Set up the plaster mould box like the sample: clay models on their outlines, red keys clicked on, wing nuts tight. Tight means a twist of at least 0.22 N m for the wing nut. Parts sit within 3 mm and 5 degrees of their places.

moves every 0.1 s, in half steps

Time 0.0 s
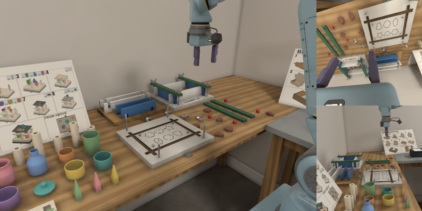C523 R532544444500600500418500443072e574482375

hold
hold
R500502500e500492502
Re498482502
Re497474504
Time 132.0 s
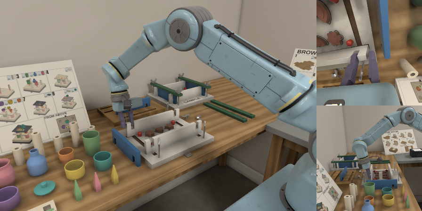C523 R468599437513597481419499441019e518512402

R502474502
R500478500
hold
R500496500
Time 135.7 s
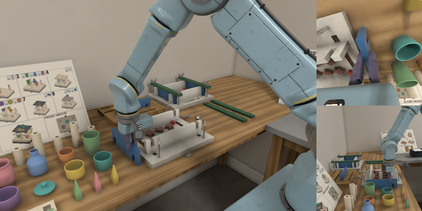C523 R475601408500600500419500441011e523491379

R500446500
R503432505
R521424516
R543428530
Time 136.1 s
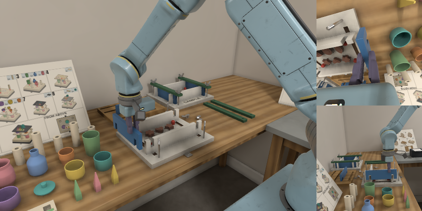C523 R479587410500600500419500441011e530484377

R556446541
R554472538500500498500
R536502527
R514522511
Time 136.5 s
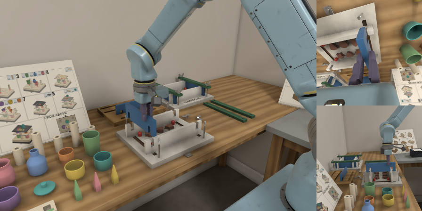C523 R488582417501600500419501442011e538478379

R502520502
R500506500
hold
R500500500
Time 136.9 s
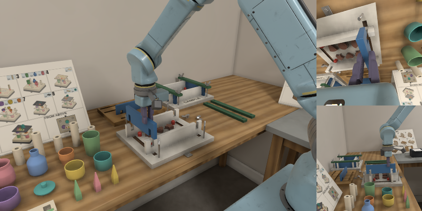C523 R488584417501600500419501441011e537479380

R500502500
R500516500
R500530500500500502500e485512503
R502534500
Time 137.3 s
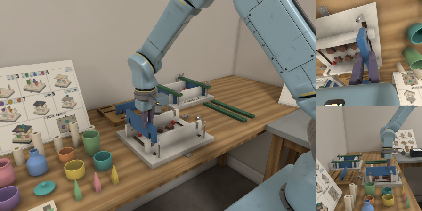C523 R488589417500600500419500441011e536481381

R502530500
R500524500
R500516500
R500508500
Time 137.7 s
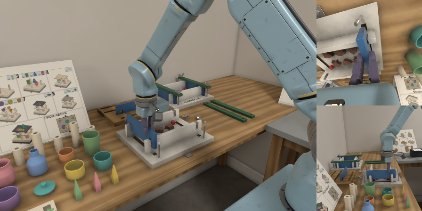C523 R489593417500600500419500441011e533483382

R498506498
R498506498
R500504500
hold
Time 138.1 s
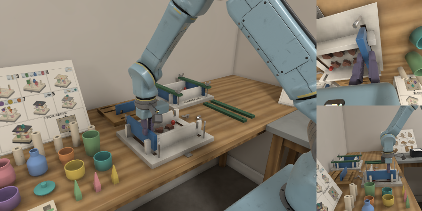C523 R488595417500600500419500441011e533484382

hold
R500500500
hold
R500502500
R500508500
R500516500
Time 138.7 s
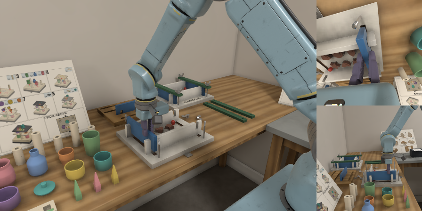C523 R488596417500600500419500441011e532484383

R502518502
R502516502
R500512500
R498508498500502500500
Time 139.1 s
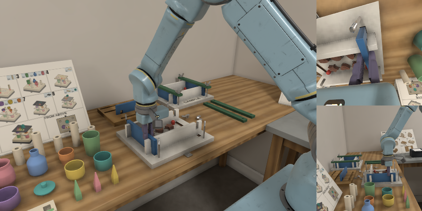C523 R489599417500600500419500441011e531486384

R498508498
R500510500
hold
hold
R500504500500500500510
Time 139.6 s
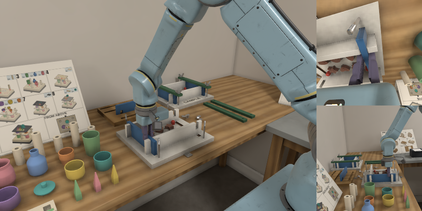C523 R488600417500600500419500442011e530487384

R500504500500500500507
hold
hold
R500496500
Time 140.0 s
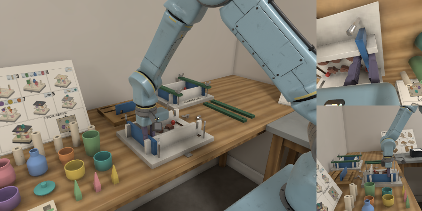C523 R488601417500600500419500442018e529487384

R500486500
R500472502500498500500
R497454514500492500500
R496446532500482500505
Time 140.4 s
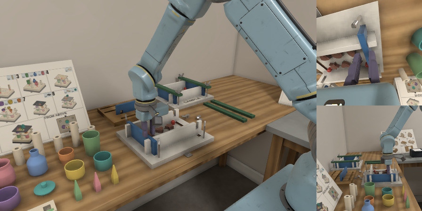C523 R488595418500600500420500440018e532484383

R494464568503464496500
R489490602505446495500
R489502618505440495500
R490502620507438497500
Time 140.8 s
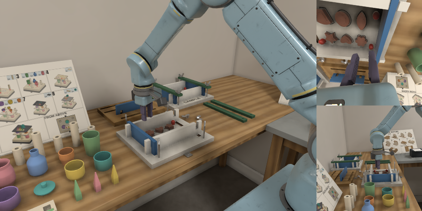C523 R486590438503600503447504416023e534489394

R489502618506438499500
R488504622508436499500
R488504620508438499500
R487502618508438499500
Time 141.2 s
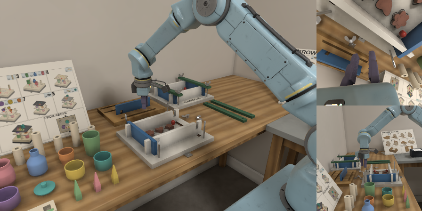C523 R484591464501600509492509401023e535500410

R486502619508438501500
R487502618508438503500
R489502602508446503500
R489502592508452503500
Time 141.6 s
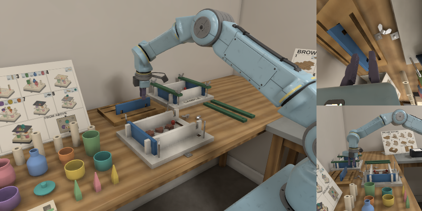C523 R482591489495599513536514408023e537515425

R490504575506460503500
R493514558504470503500
R495518538502480502500
R497512516502490500500
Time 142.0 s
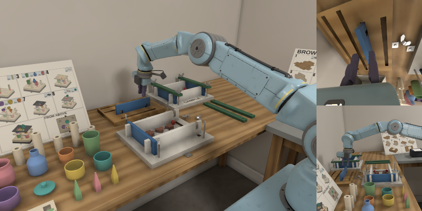C523 R480593501491599514555517419023e536531432

R497504504
hold
hold
hold
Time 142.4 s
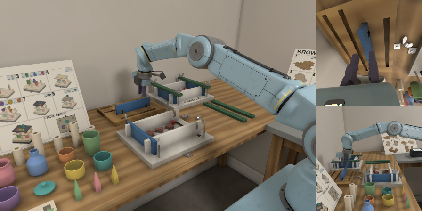C523 R480594502491598515558517420023e536532432

R500510502
R499522504
R499530506
R499526506
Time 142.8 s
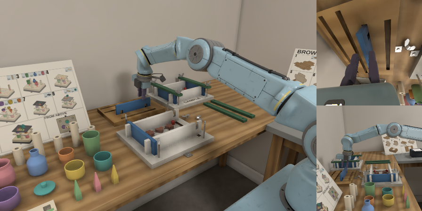C523 R480598503491598515558517420023e536535433

R499522504
R500516502
hold
R500502500
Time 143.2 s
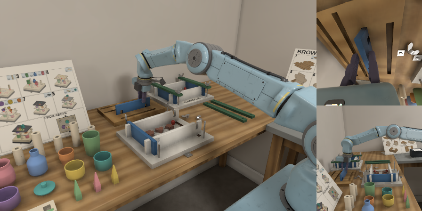C523 R480601504491598515558517420023e535537434

R500500500500498500477
hold
hold
hold
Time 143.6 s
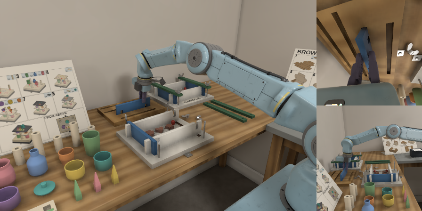C523 R480601504491599514558517421012e535537434

R498502502
hold
hold
hold
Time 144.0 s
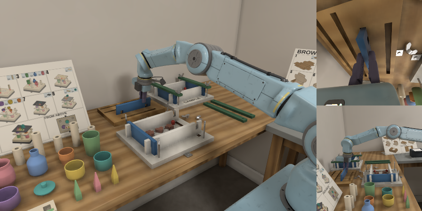C523 R480601503491599513558516420011e535538434

R497484504
R498462500
R500432498504502501500
R505416495502506500500
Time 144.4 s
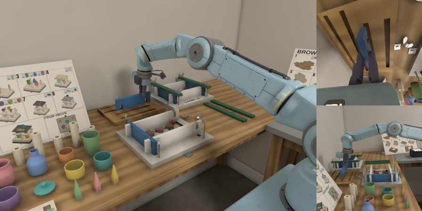C523 R480591503491598515557517420011e536533432

R518432479498516500500
R531454463496528499500
R541464453496536499500
R551474442494546497500
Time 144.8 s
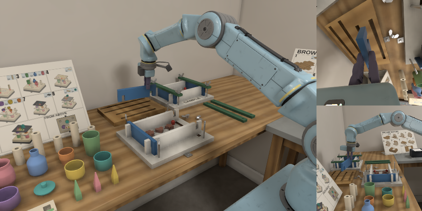C523 R488581495495599514537515408011e540515427

R561482432494554497500
R564488426494558499500
R567488425492558499500
R567486423492560501500
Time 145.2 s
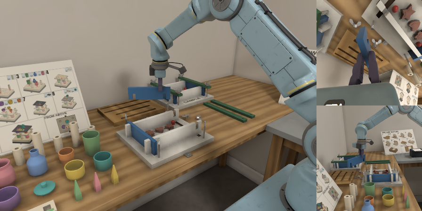C523 R502578479501599511495511401011e547496416

R565486422492560501500
R567488423494560501500
R565488424494560501500
R565488424493560503500
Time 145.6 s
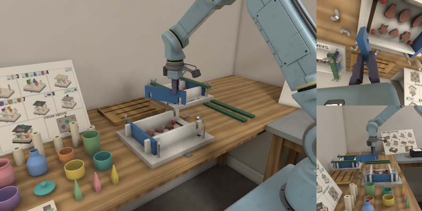C523 R517576461503600505450506414011e553482404

R565490422493560505500
R560508430495554505500
R552532440495548503500
R533544461496532501500
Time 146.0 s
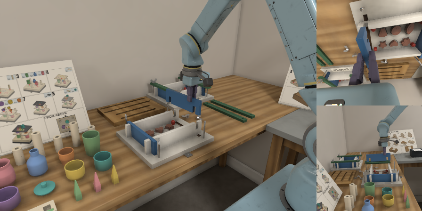C523 R529579447501600501421501439011e559474394

R515542482498514500500
R505528497
R500510500
hold
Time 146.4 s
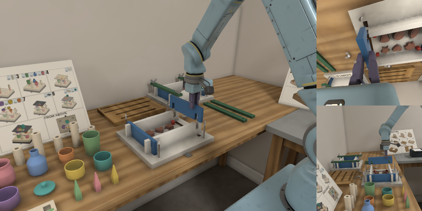C523 R530584446501600500419501442011e558475395

hold
R500514500
R500528500502500500500
R498534500
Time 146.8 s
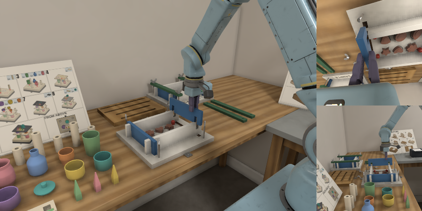C523 R530588446501600501419502442011e557477397

R498530500
R498524500
R500516500
R502510500
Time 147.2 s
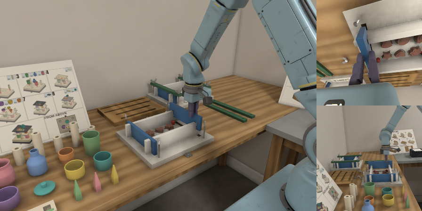C523 R530593446501600501419502442011e555479399

R502506502
R502504502
R500504500
hold
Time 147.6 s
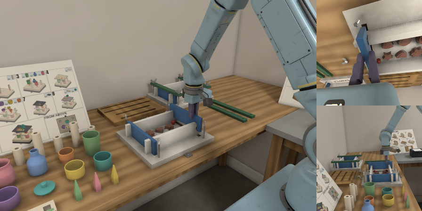C523 R530594446501600501419502442011e555480400

hold
hold
R500508500
R498518500
R500520500
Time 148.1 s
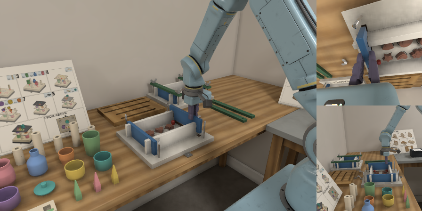C523 R530596446501600501419502442011e554481401

R500516500
R500510500
R498508500
R500508500
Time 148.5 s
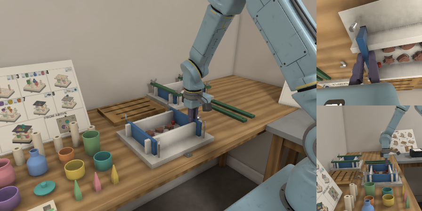C523 R530599446501600501419502442011e553482403

R500510500
hold
hold
R500504500500500500510
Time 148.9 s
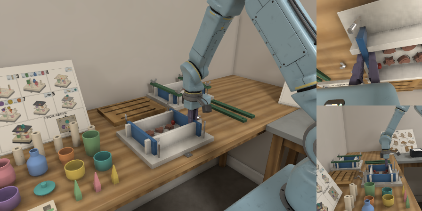C523 R530600446501600501419502442011e552483404

R500504500500500500507
hold
hold
R500496500
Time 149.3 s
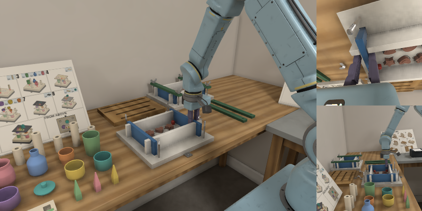C523 R530601446501600501419502442018e552483404

R500486500
R498470498
R496446499
R491432506500502500529
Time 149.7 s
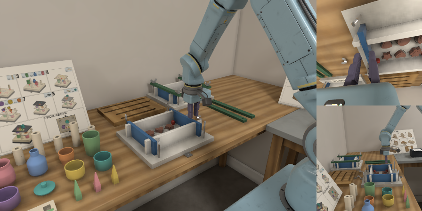C523 R529592446501600501419502442018e554480400

R460450529496510497500
R424484551491516494500
R405504562489516494500
R407502562491516496500
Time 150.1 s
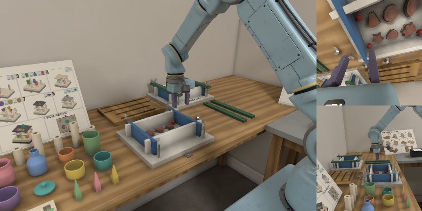C523 R513587457505600495413502451047e547485403

R409502563492518497500
R412506561492518499500
R419510554492516499500
R428516550492514499500
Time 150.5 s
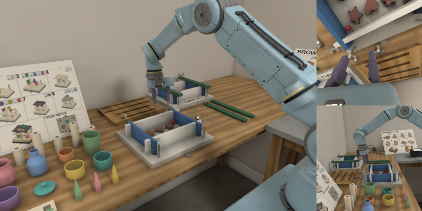C523 R494589470506599488407501463047e535503414

R435532545492512499500
R444560539494510499500
R460576529496508499500
R479568516
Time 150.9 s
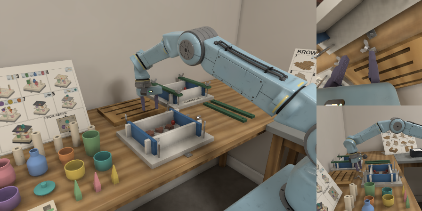C523 R483602477507598483405501469047e527525423

R493544507
R498518502
R500506500
hold
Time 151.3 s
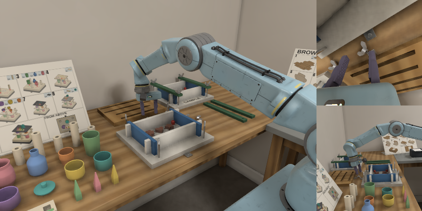C523 R483606477506598483405501469047e526530424

hold
R500516500
R502530500
R502530502
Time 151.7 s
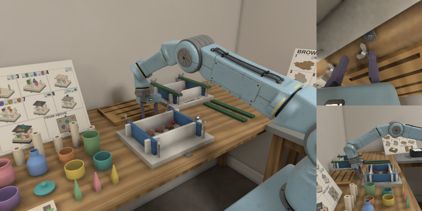C523 R483610478506598484405501469047e526531424

R504520503
R507512507
R512504512
R516500515
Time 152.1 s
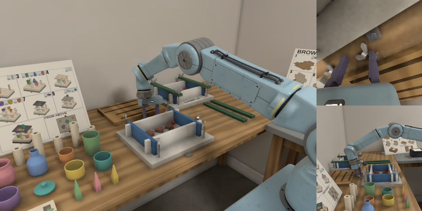C523 R485612479506598484405501469047e527533426

R516498513
R512498512
R508494510
R505482505
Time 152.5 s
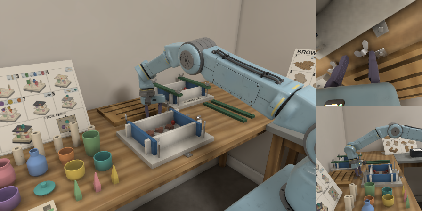C523 R488611482506598483405501469047e528533427

R502470500500494500503
R503476492498474500500
R504490487496454497500
R507494485494444497500
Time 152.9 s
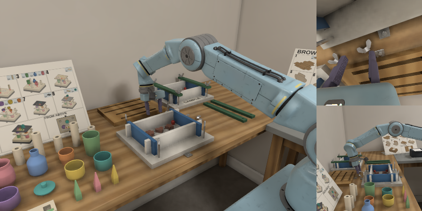C523 R489607480511598484415501447050e529530426

R507494485494442497500
R508494487497442495500
R506496487497444495500
R506496489497454495500
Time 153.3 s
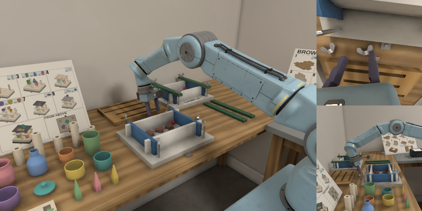C523 R490606477521597487445501417050e528528424

R505498493497468495500
R503498496498484498500
hold
hold
hold
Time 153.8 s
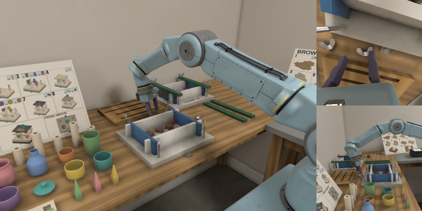C523 R491605477524596488454500411050e527527423

R497512493500508500500
R496524489500516500500
R496532489500516500500
R497530493500510500500
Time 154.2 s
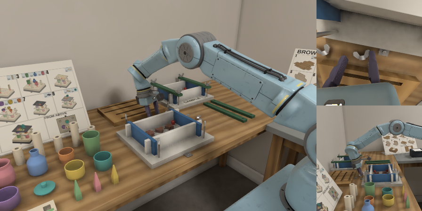C523 R490610475522597486447500416050e526529424

R500522498
R502514500
R502506502
hold
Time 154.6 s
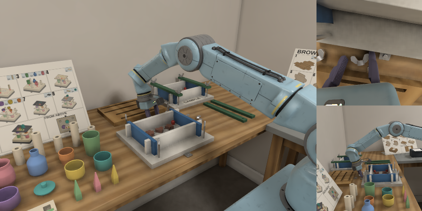C523 R490613475522596486445501416050e526531424

hold
R500500500500500500481
hold
hold
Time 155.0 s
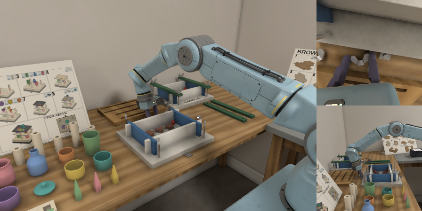C523 R490613475522596486445501416041e526531424

hold
hold
hold
hold
hold
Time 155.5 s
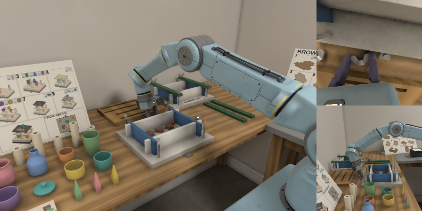C523 R490613475522596486445501416040e526531424

R500478498
R500450498
R507420497
R519406495499500496500
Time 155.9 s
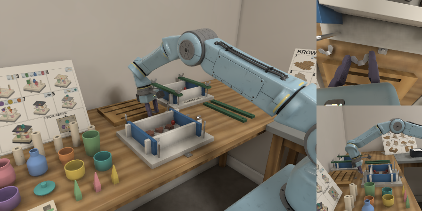C523 R491603474522597486445501416040e528524422

R545402490496500491500
R568414484492500488500
R593444478489500484500
R606478475485500481500
